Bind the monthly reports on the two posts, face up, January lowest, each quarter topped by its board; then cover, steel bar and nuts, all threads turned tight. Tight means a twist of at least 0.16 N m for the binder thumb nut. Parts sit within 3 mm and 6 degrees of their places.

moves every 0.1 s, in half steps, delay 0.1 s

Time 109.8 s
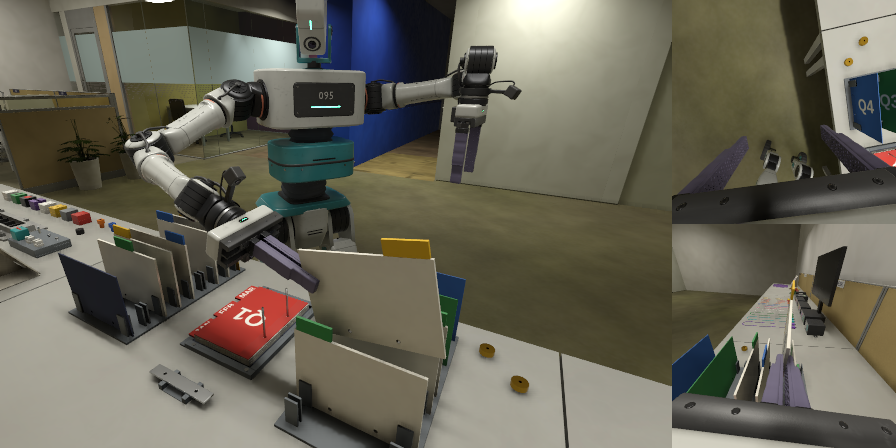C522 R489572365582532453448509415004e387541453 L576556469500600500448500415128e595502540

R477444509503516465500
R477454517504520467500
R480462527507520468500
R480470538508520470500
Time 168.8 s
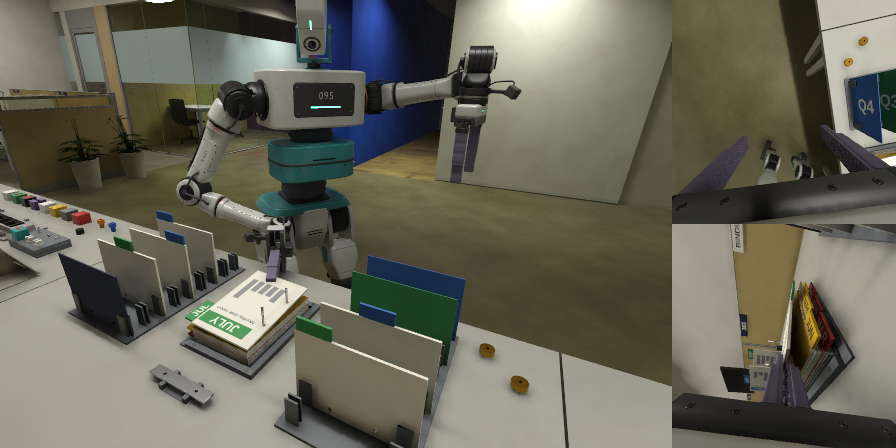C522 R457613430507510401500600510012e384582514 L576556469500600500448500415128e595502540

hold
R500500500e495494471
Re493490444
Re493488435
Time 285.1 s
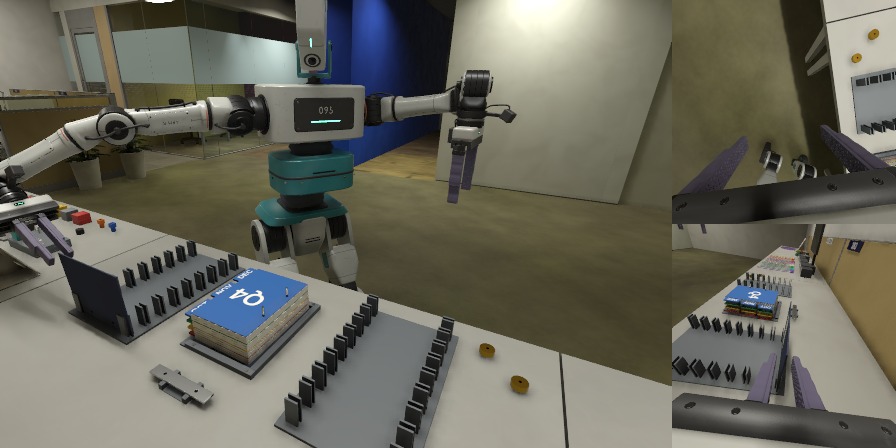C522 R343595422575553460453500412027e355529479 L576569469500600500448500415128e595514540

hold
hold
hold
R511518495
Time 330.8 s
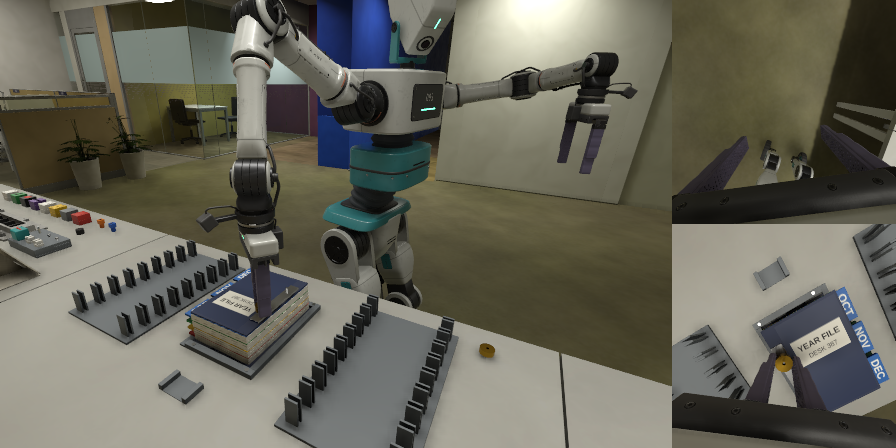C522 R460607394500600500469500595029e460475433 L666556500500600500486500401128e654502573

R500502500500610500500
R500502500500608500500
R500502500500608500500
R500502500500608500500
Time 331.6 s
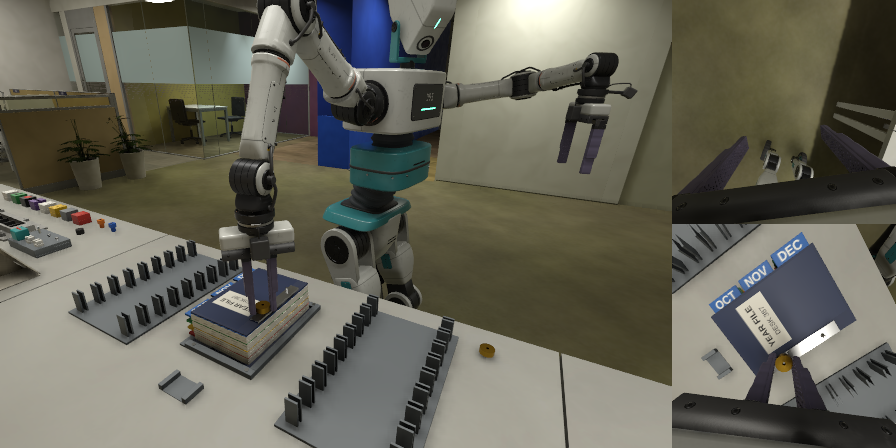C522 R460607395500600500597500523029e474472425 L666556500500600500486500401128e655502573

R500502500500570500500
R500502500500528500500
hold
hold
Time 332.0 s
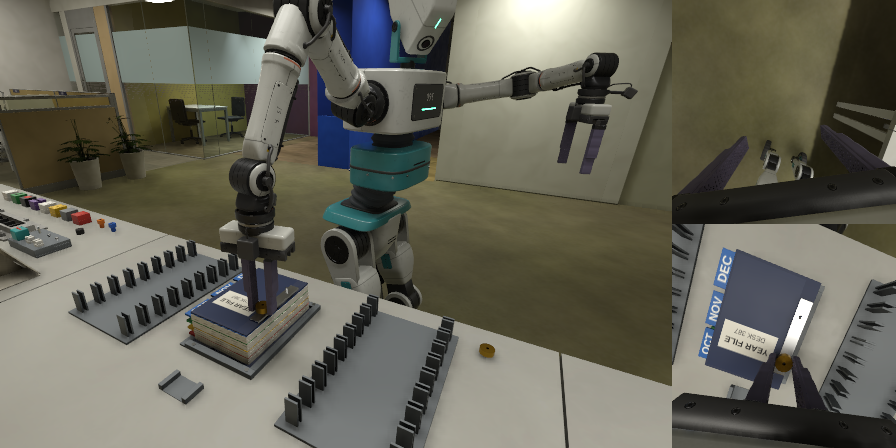C522 R460607395500600500596500471029e480472422 L666556500500600500486500401128e655502573

R500502500500498500510
R500502500500498500509
hold
hold
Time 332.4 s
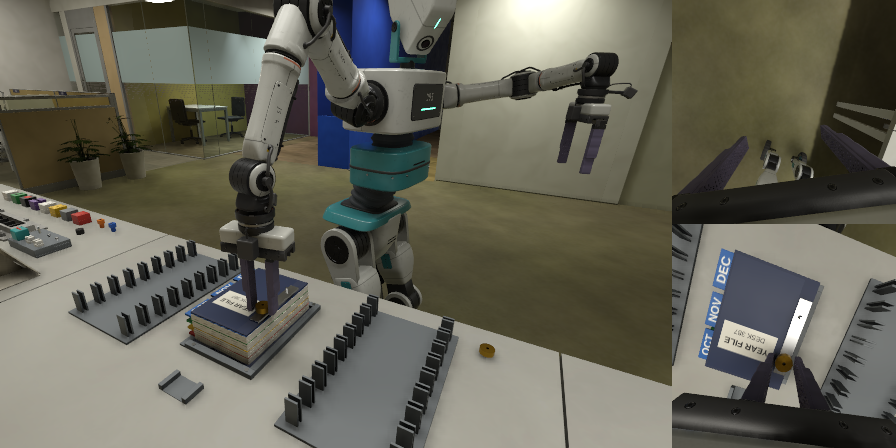C522 R460607395500600500596500471039e481472422 L666556500500600500486500401128e654502573

R500500500500496500500
R500498500500464500500
R500498500500422500500
R500500500500400500500
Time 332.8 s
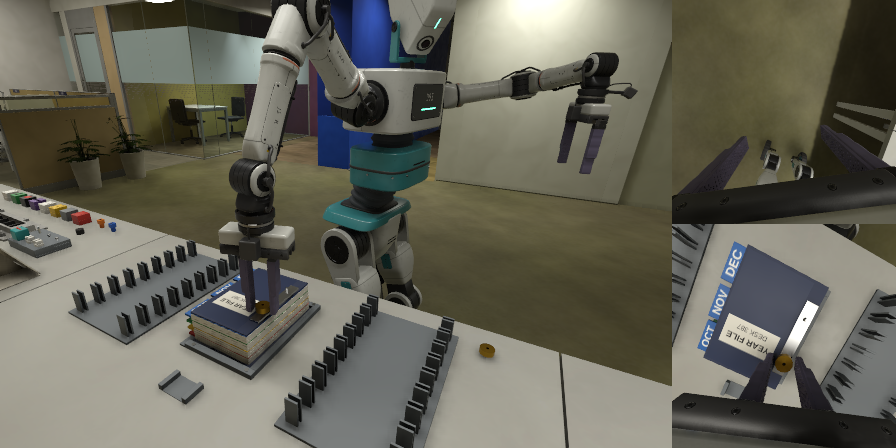C522 R460607395500600500598500482038e480472422 L666556500500600500486500401128e654502573

R500502500500396500500
R500500500500396500500
R500500500501396502500
R500500500500396500500
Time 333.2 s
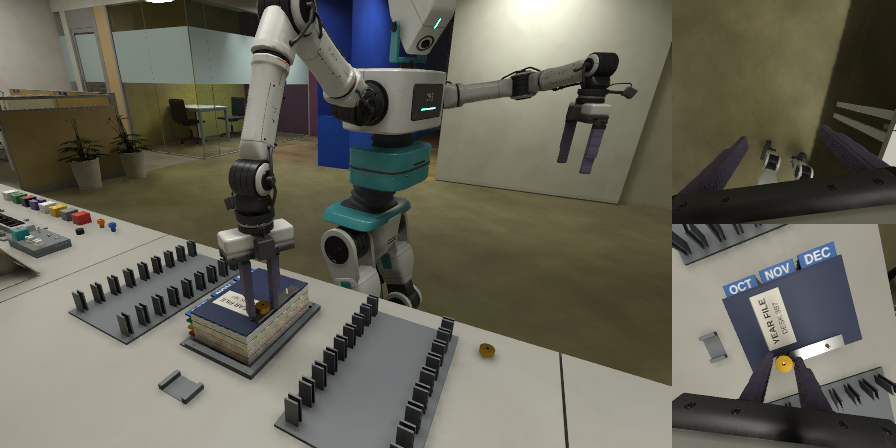C522 R460607395500600500577500563038e473472426 L666556500500600500486500401128e654502573

R500500500500396500500
R500500500498398501500
R501500502500398500500e467506520
R500500500500396500500
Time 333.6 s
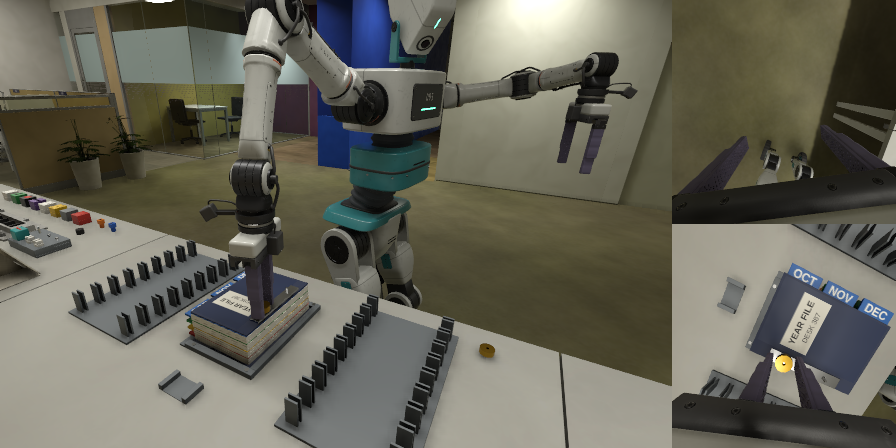C522 R460607395500600500510500600038e467473429 L666556500500600500486500401128e654502573

R499500498500396500500
R500500500500396500500
R500500500500396500500
R500500500500396500500
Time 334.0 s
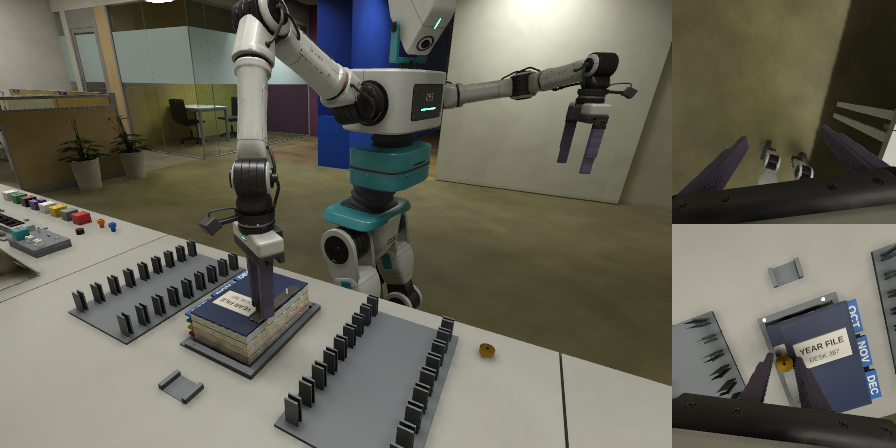C522 R460607394500600500436500577038e460475433 L666556500500600500486500401128e654502573

R500500500498396501500e468514522
R500500500500398500500
R500500500500398500500
R498500501500396500500
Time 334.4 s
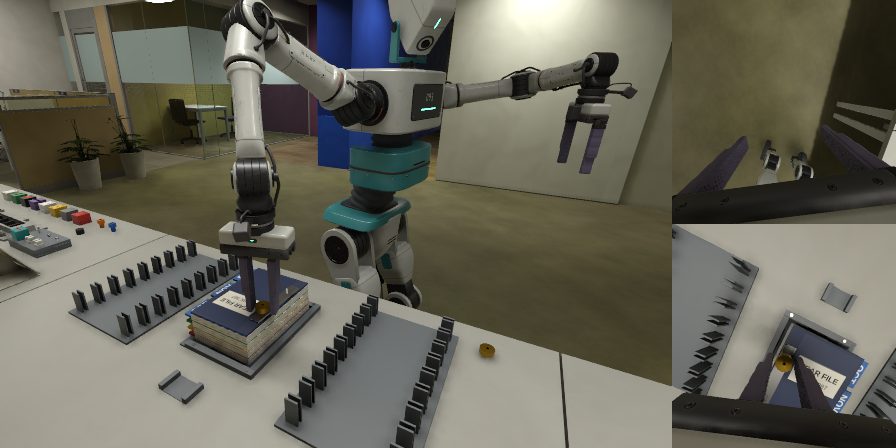C522 R460607394500600500400500509038e454478437 L666556500500600500486500401128e654502573

R501500502500396500500
R500500500500396500500
R500500500500396500500
R499500498500396500500
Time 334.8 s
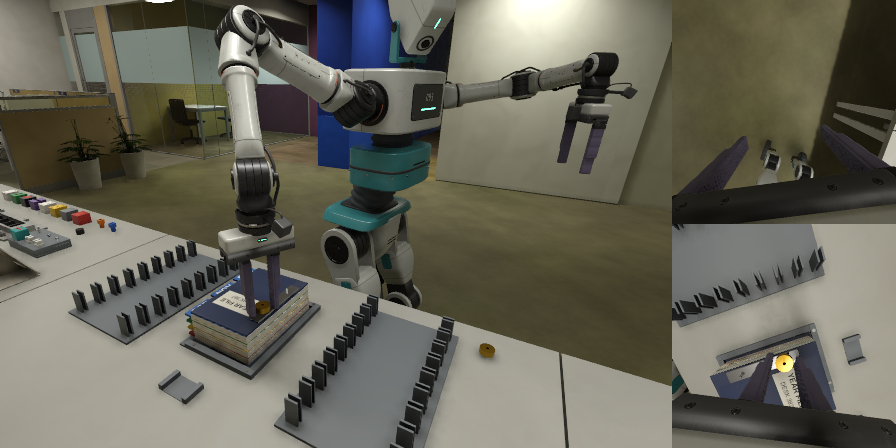C522 R460607395500600500423500436038e449481441 L666556500500600500486500401128e654502573

R500500500500396500500e481518516
R500500500500396500500
R500500500500398500500
R498500501500430500500
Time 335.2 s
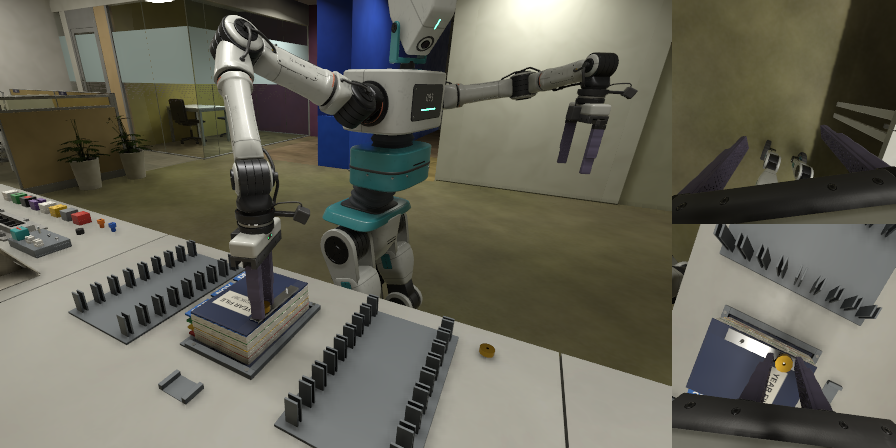C522 R460607395500600500491500400038e445485444 L666556500500600500486500401128e654502573

R500500500500472500500
hold
R502500499500500500491
hold
R500500500
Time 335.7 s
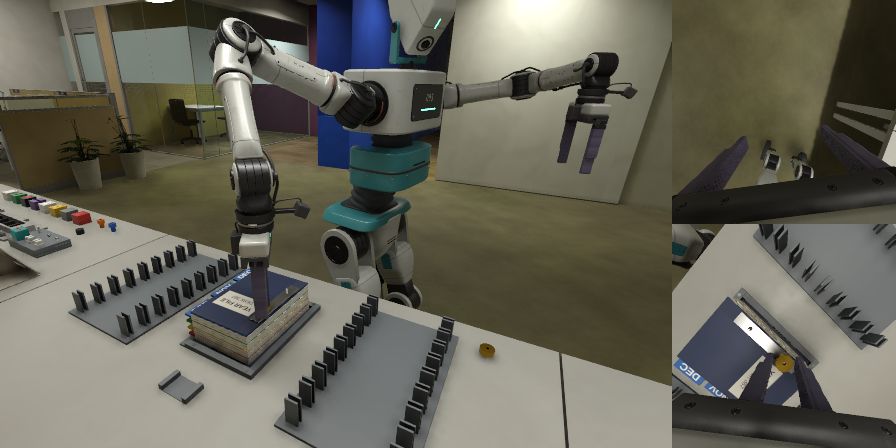C522 R460607395500600500513500401038e444486445 L666556500500600500486500401128e654502573

hold
R500500500500502500491
hold
R500500500500502500500
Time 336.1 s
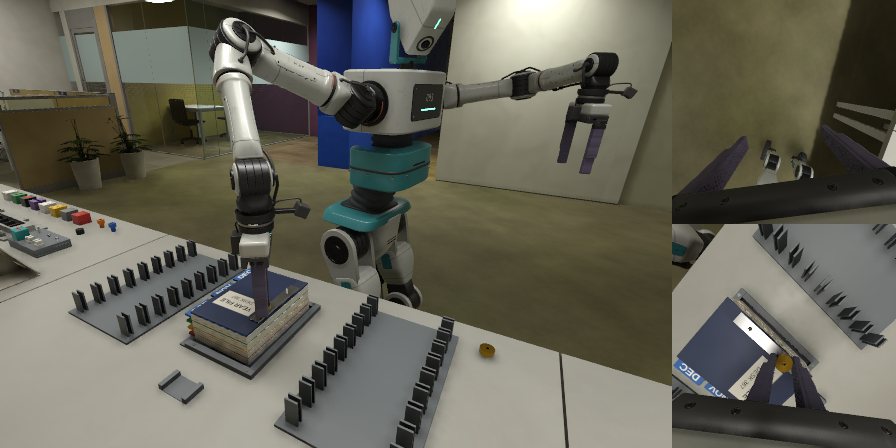C522 R460607395500600500513500401027e444486445 L666556500500600500486500401128e654502573

R500500500500536500500
R500500500500580500491e508490494
R500500500500604500500
R500500500500608500500
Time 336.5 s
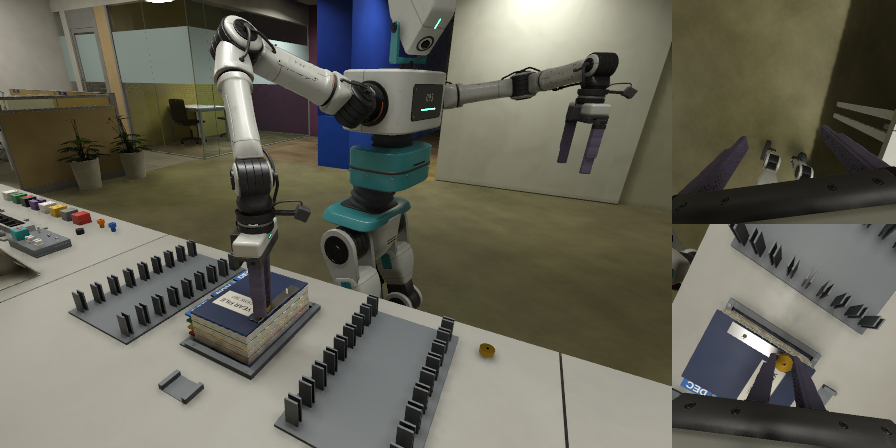C522 R460607395500600500483500401027e445485444 L666556500500600500486500401128e654502573

R500500500500608500500
R500500500500610500500
R500500500500610500500e518486487
R500500500500608500500
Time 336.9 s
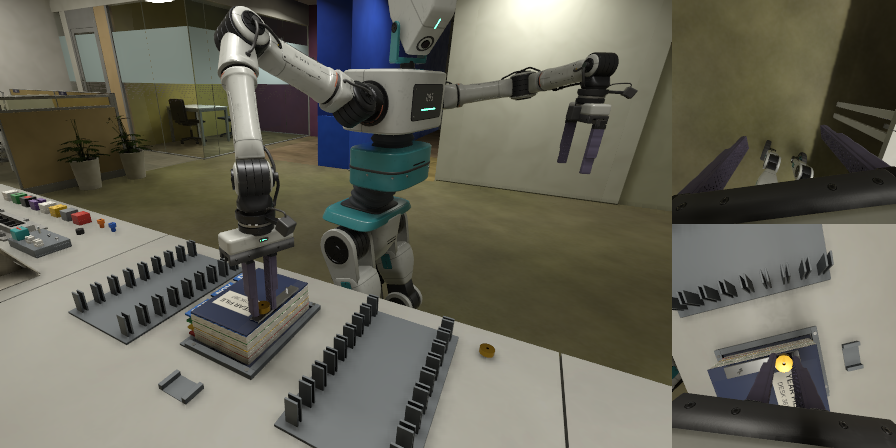C522 R460607395500600500417500445027e449481441 L666556500500600500486500401128e654502573

R500500500500608500500
R500500500500610500500
R500500500500610500500
R500500500500608500500
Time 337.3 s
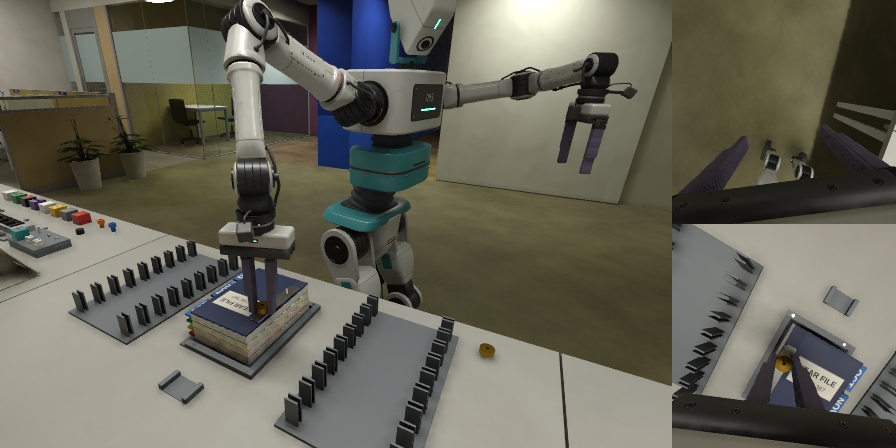C522 R460607395500600500403500523027e454478437 L666556500500600500486500401128e654502573

R500500500500608500500
R500500500500608500500e525490484
R500500500500608500500
R500502500500608500500
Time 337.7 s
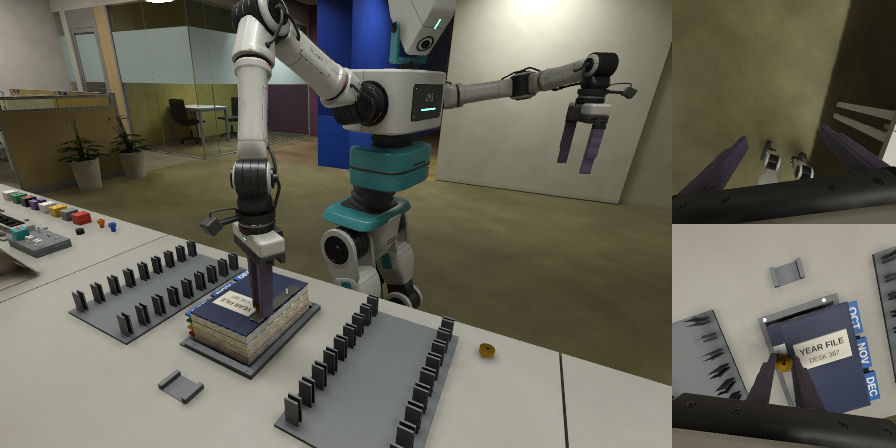C522 R460607395500600500451500587027e461475433 L666556500500600500486500401128e654502573

R500502500500608500500
R500502500500608500500
R500502500500608500500
R500502500500608500500
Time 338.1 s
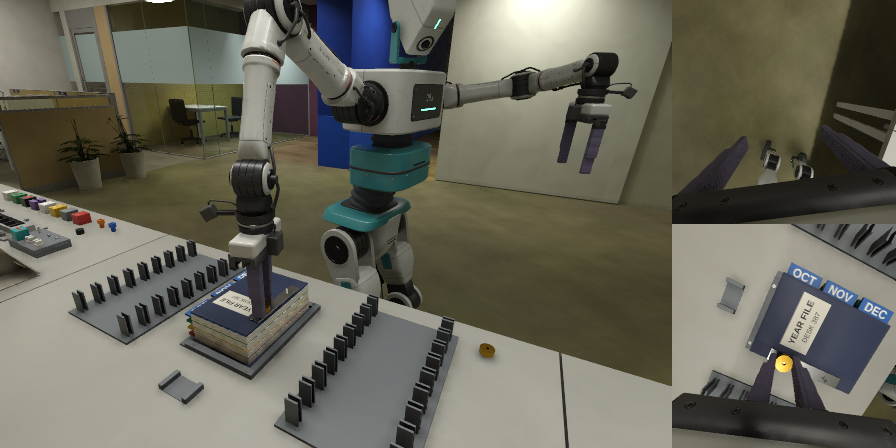C522 R460607394500600500530500595027e468473429 L666556500500600500486500401128e654502573

R500502500500608500500
R500502500500608500500e528498484
R501502502500608500500
R501502502500608500500
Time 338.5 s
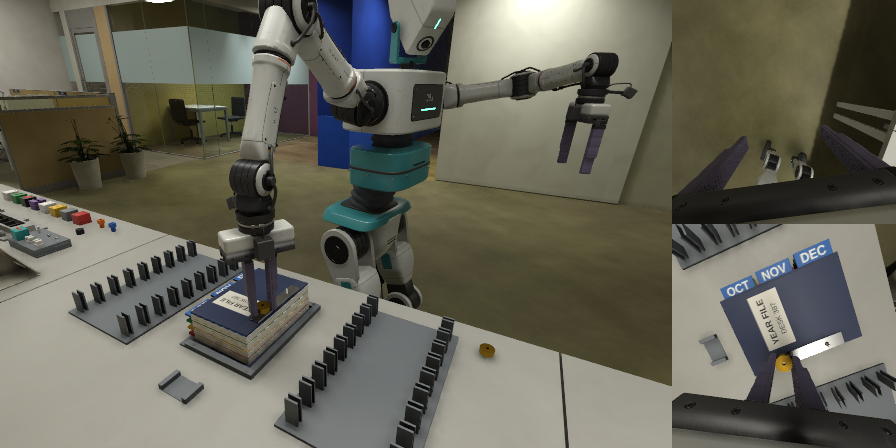C522 R460607394500600500590500543027e474472425 L666556500500600500486500401128e654502573

R501502502500608500500
R501502502502606499500e555508472
R501502502502572499500
R501502502500528500500
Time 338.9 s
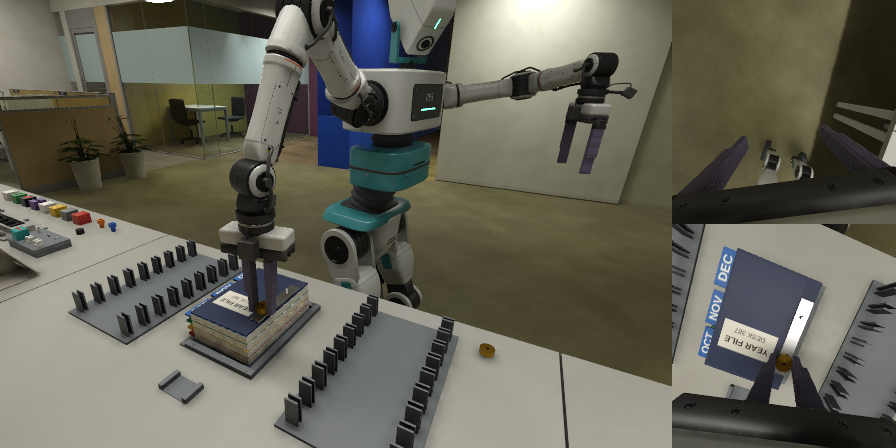C522 R460607394500600500593500464027e483473420 L666556500500600500486500401128e654502573

hold
hold
R501502502500498500511
hold
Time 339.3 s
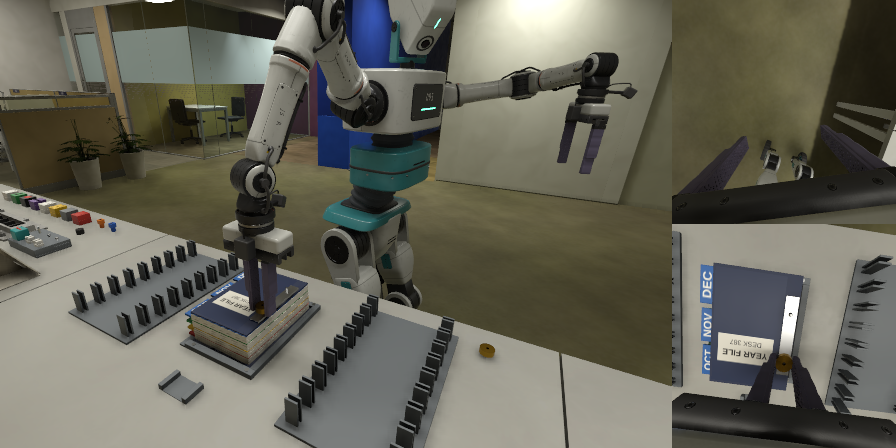C522 R460607394500600500588500452027e486473419 L666556500500600500486500401128e654502573

hold
hold
R499500498500496500500
R499498498500464500500
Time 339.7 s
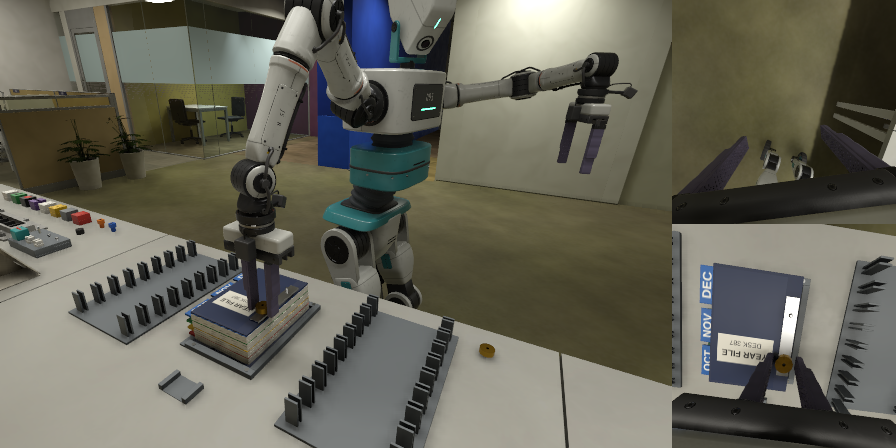C522 R460607395500600500588500452038e486473419 L666556500500600500486500401128e655502573

R500498500500422500500
R500500500500400500500
R500502500500394500500
R500500500500394500500
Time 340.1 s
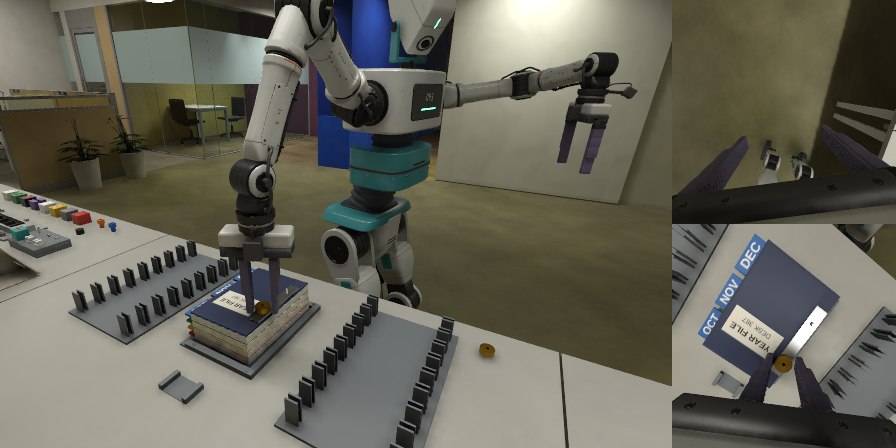C522 R460607395500600500600500509038e481473421 L666556500500600500486500401128e654502573

R500500500500396500500
R500500500500396500500
R500500500500396500500
R500500500499396503500
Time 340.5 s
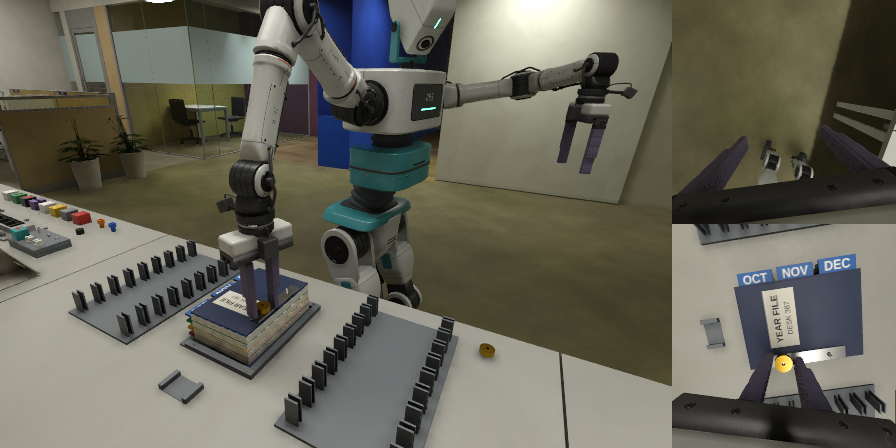C522 R460607395500600500563500577038e474472425 L666556500500600500486500401128e654502573

R500500500498394501500
R500500500500394500500
R498500501500396500500
R500500500500396500500
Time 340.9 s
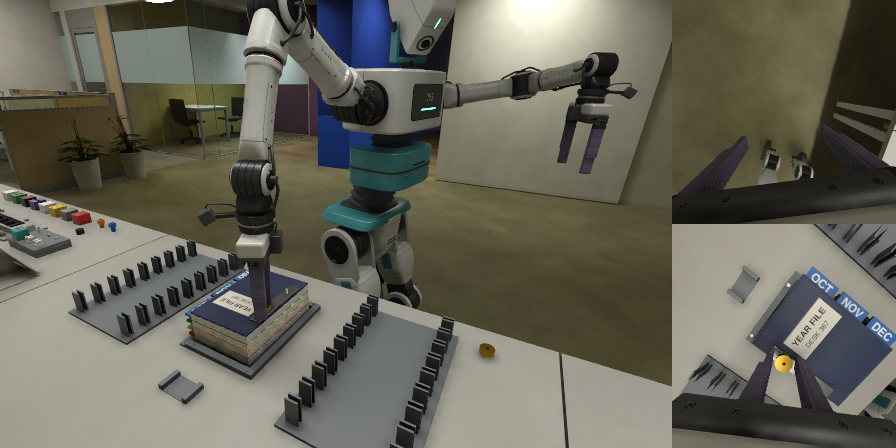C522 R460607395500600500488500599038e468473428 L666556500500600500486500401128e654502573

R500500500500396500500
R500500500500396500500e467510520
R500500500500396500500
R500500500500396500500
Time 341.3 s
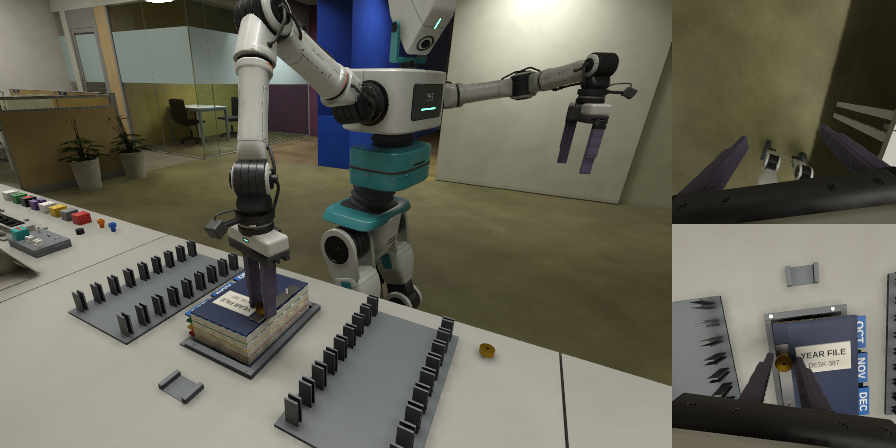C522 R460607395500600500421500562038e461475432 L666556500500600500486500401128e654502573

R500500500498396501500
R500500500498394501500
R498500501501394502500
R500500500500396500500e470520521
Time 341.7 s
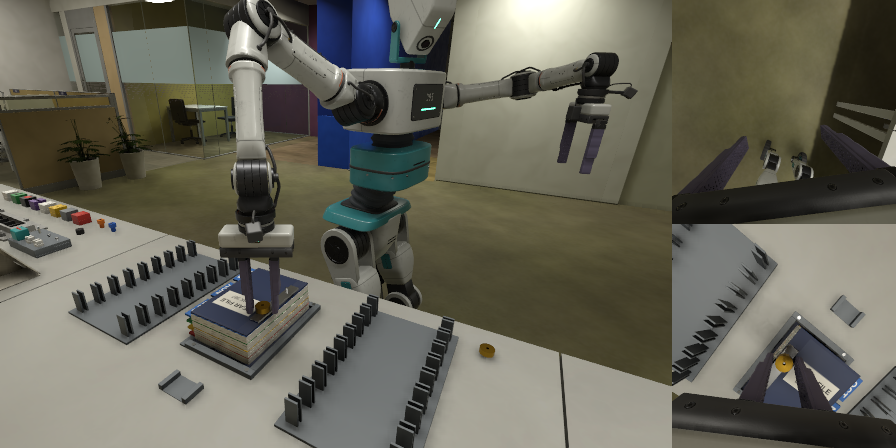C522 R460607395500600500401500486038e455477436 L666556500500600500486500401128e654502573

R500500500500396500500
R500500500500396500500
R500500500500394500500
R500500500500394500500
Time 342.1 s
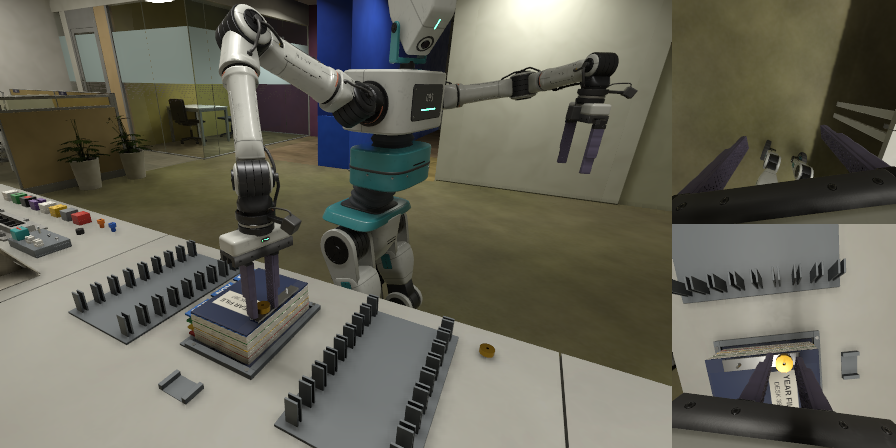C522 R460607395500600500440500420038e450481440 L666556500500600500486500401128e654502573

R500500500500398500500
R500500500501432502500
R500500500501472502500
hold
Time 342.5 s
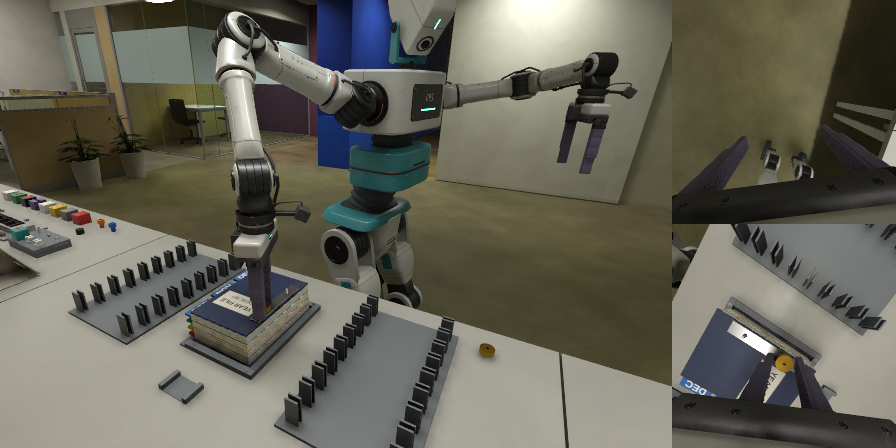C522 R460607395499600500496500400038e446484443 L666556500500600500486500401128e654502573

R500500500500500500491
hold
hold
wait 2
R500500500500500500491
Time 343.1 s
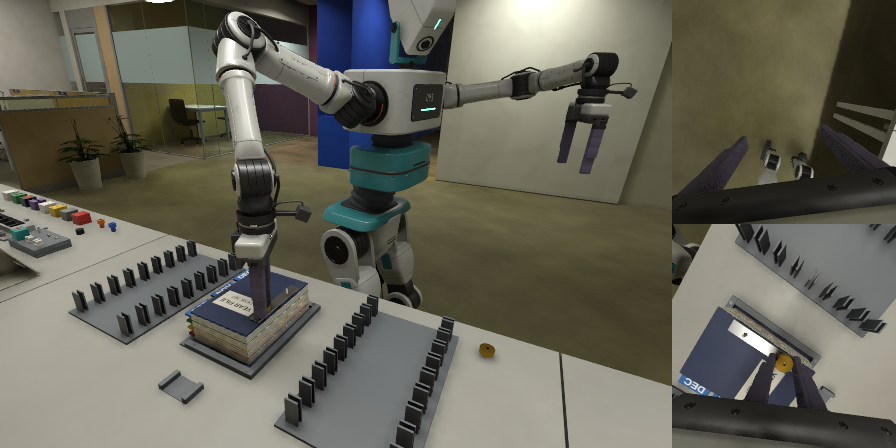C522 R460607395499600500497500400030e446484443 L666556500500600500486500401128e654502573

hold
hold
R500500500500504500500
R500500500500538500500
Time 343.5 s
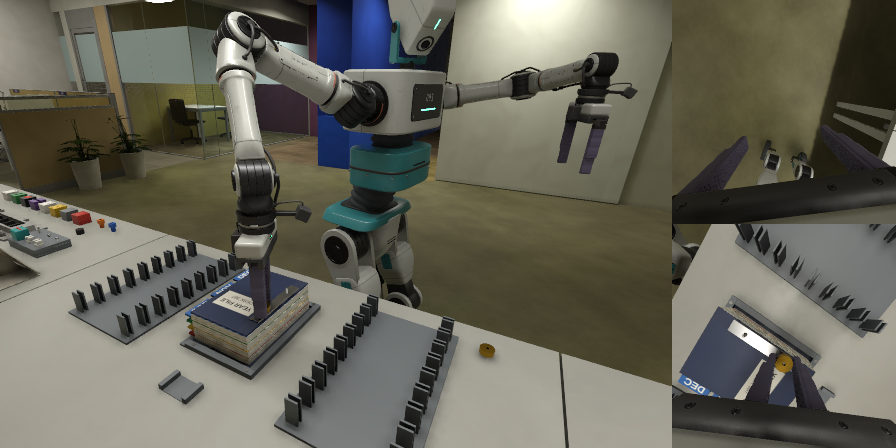C522 R460607395499600500497500400029e446484443 L666556500500600500486500401128e654502573

R500500500500580500500
R500500500499602498500e513490490
R500500500499608498500
R500500500500610500500
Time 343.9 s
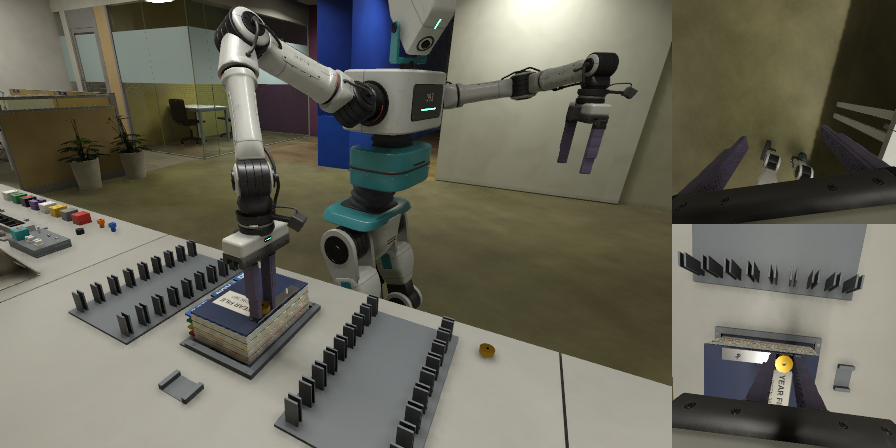C522 R460607395500600500450500413029e449482441 L666556500500600500486500401128e654502573

R500500500500610500500
R500500500500608500500
R500500500500608500500
R500500500500608500500
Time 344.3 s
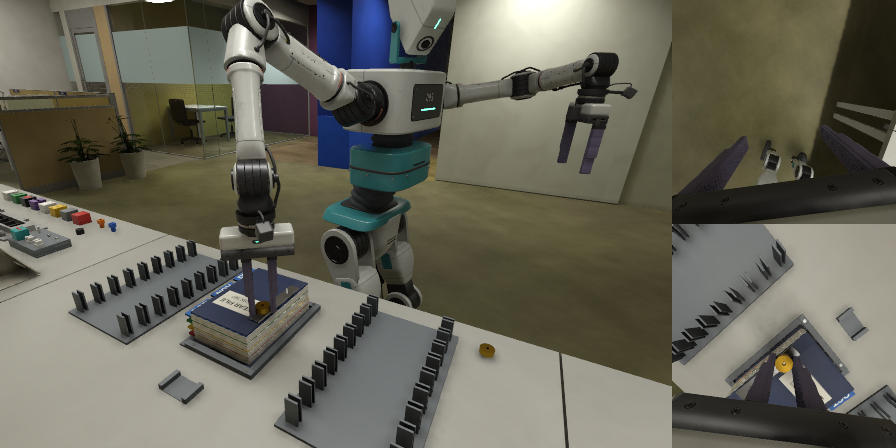C522 R460607395500600500401500488029e454478437 L666556500500600500486500401128e654502573

R500500500500608500500e524488484
R500500500500608500500
R500500500500610500500
R500500500500610500500
